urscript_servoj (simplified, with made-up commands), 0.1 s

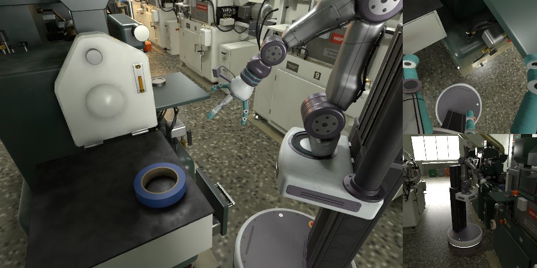R joints -9 -13 143 17 111, 342 47 924, 55 9 -83, -14 -97 -20, 119, tips 0 -85 114, 75 44 111, -70 40 117. Torso joints 485. Camera 148 678 1287, 32 -76 -57, -93 -38 -2
servoj([-0.1594, -0.2346, 2.4943, 0.2914, 1.9342])
rq_move(0)
set_thumb([0.000, -0.085, 0.114])
set_index([0.075, 0.044, 0.111])
set_middle([-0.070, 0.040, 0.117])
set_torso([0.485])

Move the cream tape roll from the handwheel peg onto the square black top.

servoj([0.0689, -0.1006, 2.5280, 0.2041, 2.0782])
set_thumb([0.000, -0.085, 0.113])
set_index([0.076, 0.044, 0.111])
